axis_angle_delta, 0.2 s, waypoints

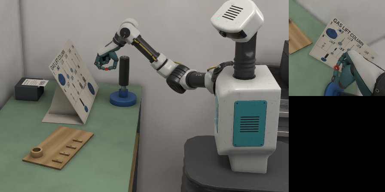R 520 -558 1015, -6 0 -100, 100 -5 -6, 6, tips 18 32 106, 18 61 108, 6 45 63, -10 42 56, -22 42 51. Base. Camera 282 1217 1692, 3 -91 -41, -100 -6 5

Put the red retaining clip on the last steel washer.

position: -1.8 -5.1 2.0; rotation: 0.09 -0.21 -0.97 2.1; gripper: 0.0; thumb: 0.0 0.5 -0.3; index: 0.1 -0.7 -0.3; middle: 0.0 0.0 0.0; ring: 0.0 0.0 0.0; little: 0.0 0.0 0.0
base: 0.0 0.0 0.0
